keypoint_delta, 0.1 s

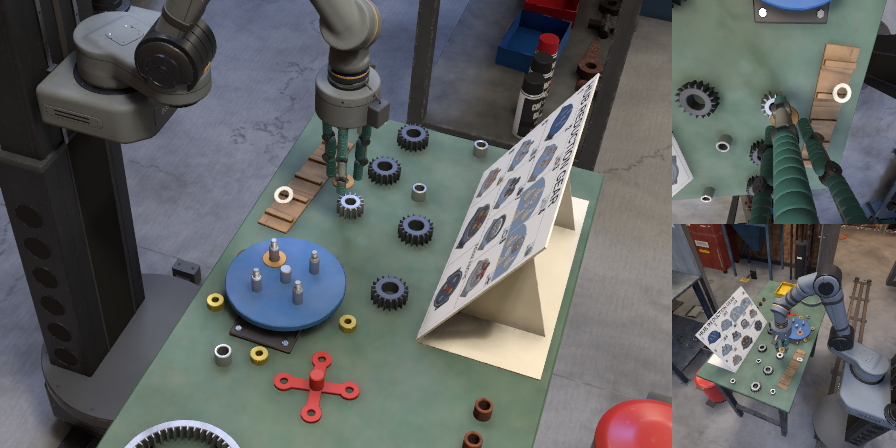R 47 1051 1202, 0 100 1, -93 0 -38, 36. Base. Camera 1135, 2 70 72, 100 -3 0

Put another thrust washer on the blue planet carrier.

R489491453495500495504500500 B500500500
